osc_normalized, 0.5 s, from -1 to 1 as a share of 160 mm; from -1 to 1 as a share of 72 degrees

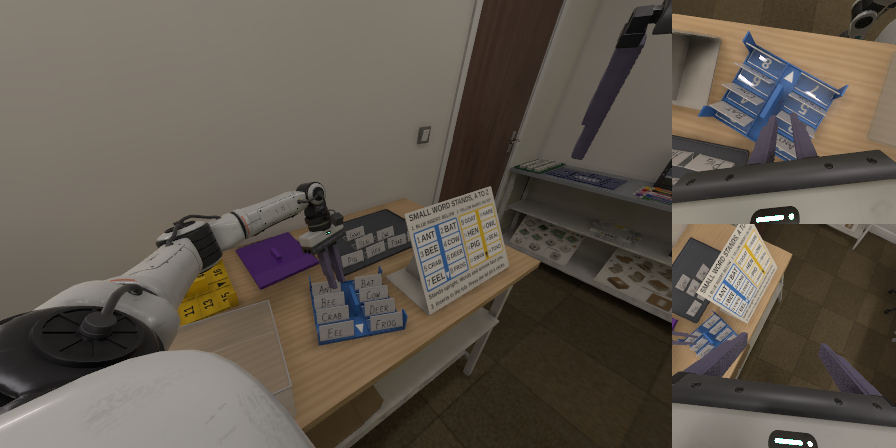R 562 35 521, 41 6 -91, 14 -99 0, 128. L 483 472 92, 5 -34 -94, -99 -15 0, 24. Base. Camera 130 68 587, 57 66 -50, 75 -66 0

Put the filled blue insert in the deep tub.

[0.000, 0.000, 0.000, 0.000, 0.000, 0.000, -1.00, 0.173, -0.180, -0.023, 0.096, -0.016, -0.465, 0.62, 0.000, 0.000, 0.000]
